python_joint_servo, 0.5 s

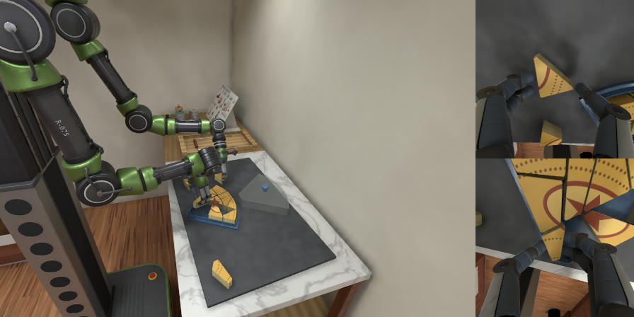R joints -16 2 91 39 -99 83, 429 -54 942, 0 0 -100, 45 -89 0, 21, tips 0 -21 145, 12 20 146, -12 16 146. L joints -4 17 70 40 -84 91, 565 120 930, 0 0 -100, 2 -100 0, 64, tips 0 41 145, 12 -40 147, -12 -40 146. Torso joints 822. Base. Camera 323 -819 1585, 28 82 -50, 95 -31 4
right.servo_j([-0.271, 0.030, 1.582, 0.687, -1.729, 1.441])
right.gripper.move(0.021)
right.move_thumb(0.000, -0.021, 0.145)
right.move_index(0.012, 0.020, 0.146)
right.move_middle(-0.012, 0.016, 0.146)
left.servo_j([-0.063, 0.289, 1.213, 0.702, -1.465, 1.588])
left.gripper.move(0.064)
left.move_thumb(0.000, 0.041, 0.145)
left.move_index(0.012, -0.040, 0.147)
left.move_middle(-0.012, -0.040, 0.146)
torso.move(0.822)
base.move(0.000, 0.000, 0.000)

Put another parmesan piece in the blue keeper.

right.servo_j([-0.270, 0.032, 1.549, 0.684, -1.706, 1.422])
right.gripper.move(0.007)
right.move_thumb(0.000, -0.012, 0.142)
right.move_index(0.012, 0.011, 0.143)
right.move_middle(-0.012, 0.009, 0.144)
left.servo_j([-0.063, 0.290, 1.212, 0.702, -1.465, 1.588])
left.move_index(0.012, -0.041, 0.147)
